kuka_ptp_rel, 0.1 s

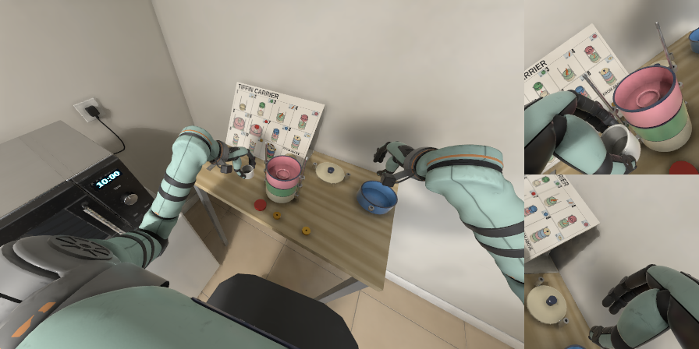R joints 43 44 -26 125 62 -103 76, 494 -153 252, 30 6 -95, 93 21 31, 25, tips 13 20 104, 17 58 105, 4 58 106. L joints 17 27 1 130 79 -115 60, 421 204 178, 5 -27 -96, -97 21 -11, 32, tips 13 -16 104, 18 -61 105, 3 -62 106. Torso joints 355. Base. Head 20 47. Camera 82 27 593, 61 23 -75, 34 -94 -1

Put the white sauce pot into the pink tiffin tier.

R: PTP_REL {A1 0.05, A2 0.02, A3 0.03, A4 0.07, A5 0.09, A6 -0.11, A7 0.08}
R: GRIP(25.7)
L: PTP_REL {A1 3.78, A2 -1.12, A3 -2.49, A4 -1.77, A5 -0.91, A6 -1.45, A7 2.87}
L: GRIP(17.7)
